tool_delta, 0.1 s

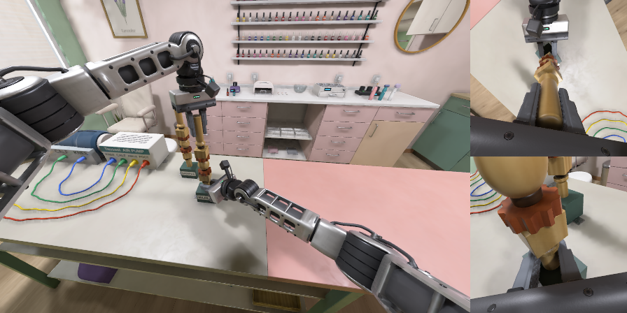R -113 447 438, -71 42 56, 62 0 79, 24. L -112 216 437, 0 100 0, -83 0 -56, 25. Base. Head 6 36. Camera 524, 0 58 81, 100 0 0

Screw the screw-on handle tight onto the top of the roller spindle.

R500500500500500500476 L500500503500500554475 B500500500
